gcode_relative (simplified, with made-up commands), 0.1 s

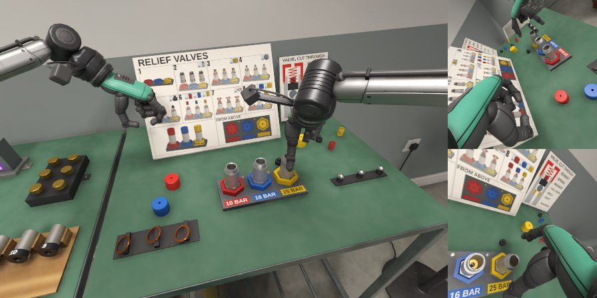R 577 9 106, 0 -1 -100, 100 0 0, 96, tips 15 -13 123, 23 102 125, 7 106 125, -10 40 66, -22 39 59. L 521 361 152, 0 0 -100, -51 86 0, 13, tips 17 -27 107, 17 -67 108, 6 -43 74, -10 -41 66, -22 -40 59. Base. Head 18 30. Camera 154 28 431, 74 26 -62, 30 -95 -5

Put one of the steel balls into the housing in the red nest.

T1 G91 G1 X1.1 Y-5.9 Z-0.4 A0.0 B0.0 C0.0 S91.8
T1 M100 (thumb) 0.1 7.9 2.1
T1 M100 (index) -0.4 -6.2 0.8
T1 M100 (middle) -0.1 -6.4 0.1
